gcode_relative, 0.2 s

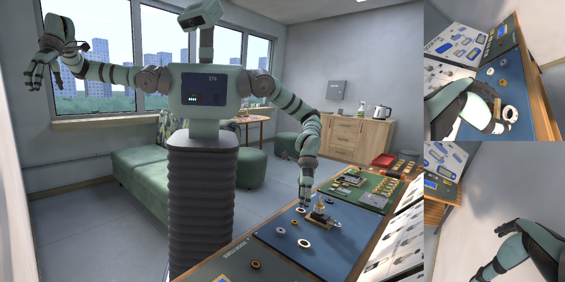R 358 -430 399, 0 0 -100, 100 0 0, 81, tips 13 -10 103, 18 89 104, 3 90 105. L 307 363 47, 0 0 -100, -98 19 0, 46, tips 13 -10 105, 20 -68 105, 6 -68 106. Base. Camera 989 58 421, -97 -2 -25, -3 100 4

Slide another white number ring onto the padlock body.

T1 G91 G1 X0.2 Y-0.3 Z-0.2
T2 G91 G1 X0.2 Y0.3 Z-1.9 A-0.3 B0.1 C0.3 S46.4
